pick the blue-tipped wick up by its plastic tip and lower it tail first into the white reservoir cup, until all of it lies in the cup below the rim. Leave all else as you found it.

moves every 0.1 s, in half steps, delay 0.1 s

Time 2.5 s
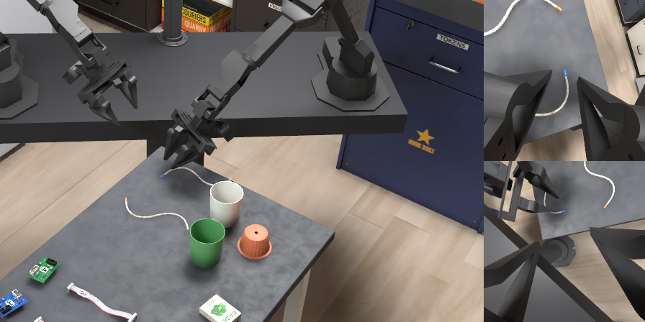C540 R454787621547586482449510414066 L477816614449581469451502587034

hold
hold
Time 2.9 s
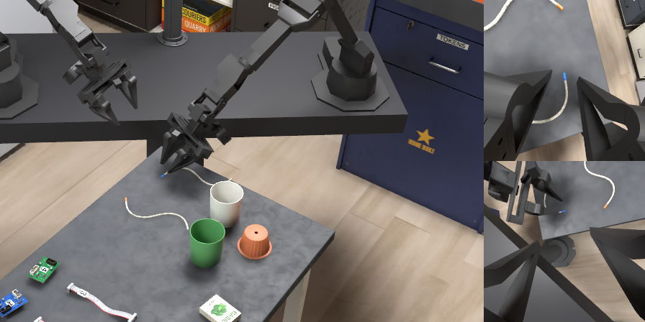C540 R454787621547586482449510414066 L476818613449580468449502586034

L481488490
L477500483497500505494
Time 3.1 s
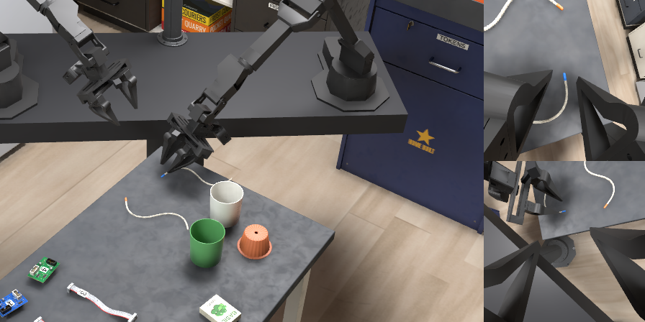C540 R454787621547586482449510414066 L476818613449580468449501586025

L478508482
L483508482
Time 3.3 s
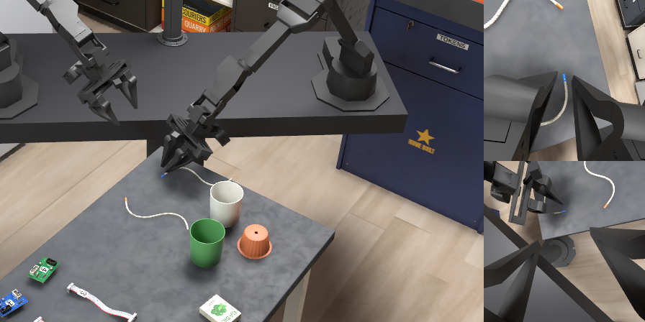C540 R454787621547586482449510414066 L475820612449580469449501586020

L485500485
L487492486494500506500
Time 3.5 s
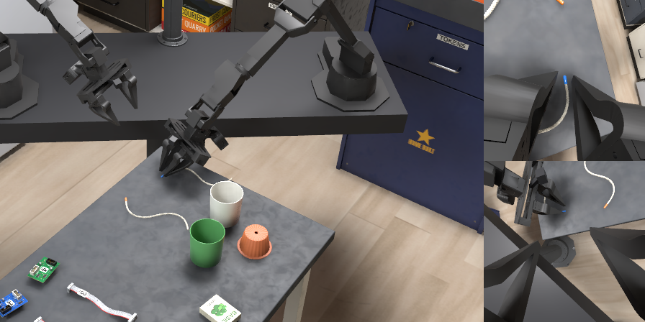C540 R454787621547586482449510414066 L474823612449581469449501586020

L489484487
hold
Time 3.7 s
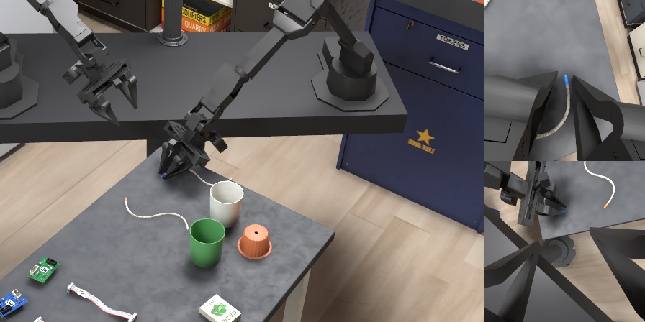C540 R454787621547586482449510414066 L474823612449580469449501586020

hold
hold
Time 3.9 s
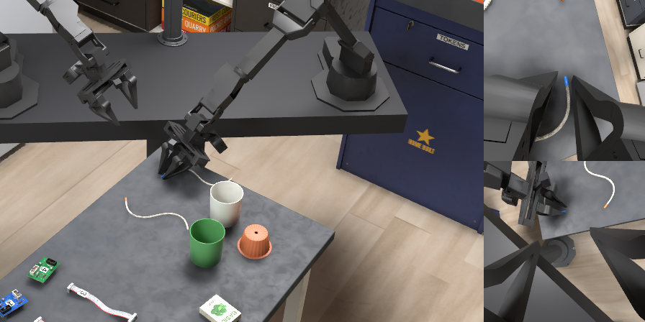C540 R454787621547586482449510414066 L474823612449580468449501586020

L492482489496500503481
hold
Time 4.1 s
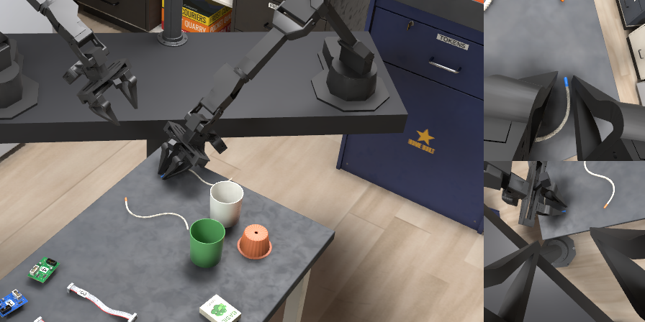C540 R454787621547586482449510414066 L474823612449580468449501586020

hold
hold
